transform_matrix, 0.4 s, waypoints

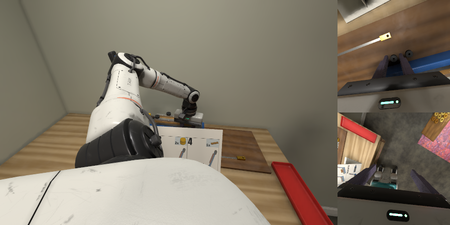R 435 -72 460, 0 0 -100, 0 -100 0, 128. L 284 649 28, 0 0 -100, -87 49 0, 40. Base. Head 80 32. Camera 86 88 566, 15 83 -53, 98 -18 0
right matrix: 1.000 0.000 0.000 0.435 0.000 -1.000 0.000 -0.072 0.000 0.000 -1.000 0.460; gripper: 0.128
left matrix: -0.494 -0.869 -0.002 0.284 -0.869 0.494 -0.002 0.649 0.002 0.001 -1.000 0.028; gripper: 0.040
base: 0.000 0.000 0.000
head: 1.389 0.560

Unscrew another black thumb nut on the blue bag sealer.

right matrix: 1.000 0.000 0.000 0.434 0.000 -1.000 0.000 -0.073 0.000 0.000 -1.000 0.460
left matrix: -0.871 -0.491 0.001 0.281 -0.491 0.871 0.001 0.655 -0.002 0.000 -1.000 0.098
